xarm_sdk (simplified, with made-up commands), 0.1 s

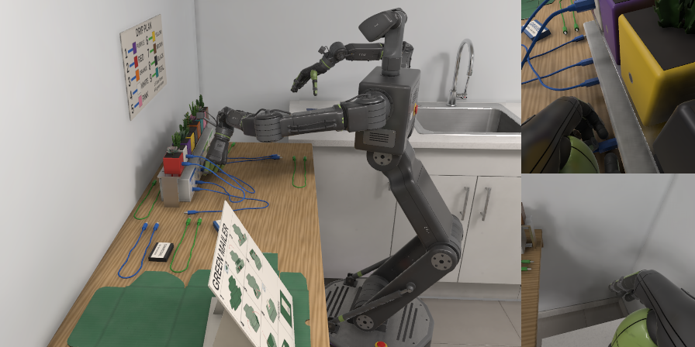R 430 -300 198, 11 41 -90, 96 -27 0, 96, tips 15 -12 123, 21 106 124, 4 106 125, -13 107 122, -28 104 102. L 617 284 19, 46 1 -89, 40 -90 20, 10, tips 18 -29 106, 17 -65 108, 6 -43 75, -10 -40 66, -21 -39 59. Base. Camera -237 1729 764, 36 -84 -41, -92 -39 -1
right.set_servo_cartesian([430.2, -299.7, 198.1, -180.0, -25.2, 74.4])
right.set_gripper_position(850)
right.move_thumb(14.9, -12.1, 123.0)
right.move_index(21.1, 105.7, 124.2)
right.move_middle(4.0, 106.3, 125.3)
right.move_ring(-12.5, 106.7, 121.6)
right.move_little(-28.1, 104.4, 102.2)
left.set_servo_cartesian([616.9, 283.6, 18.6, 167.3, -24.5, 29.3])
left.set_gripper_position(84)
left.move_thumb(17.8, -29.4, 106.3)
left.move_index(17.5, -64.7, 107.9)
left.move_middle(5.8, -43.1, 75.0)
left.move_ring(-9.7, -40.4, 65.9)
left.move_little(-21.5, -39.2, 59.2)
base.move(0.0, 0.0, 0.0)

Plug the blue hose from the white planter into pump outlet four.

right.set_servo_cartesian([430.2, -299.5, 198.3, -180.0, -25.2, 74.4])
right.move_thumb(14.9, -12.0, 123.1)
right.move_index(21.1, 105.6, 124.2)
left.set_servo_cartesian([610.1, 281.8, 26.6, 167.2, -25.0, 25.9])
left.set_gripper_position(87)
left.move_thumb(17.6, -29.5, 106.1)
left.move_index(17.4, -64.1, 108.0)
left.move_middle(5.5, -43.4, 75.8)
left.move_ring(-9.7, -40.4, 66.1)
left.move_little(-21.3, -39.2, 59.3)
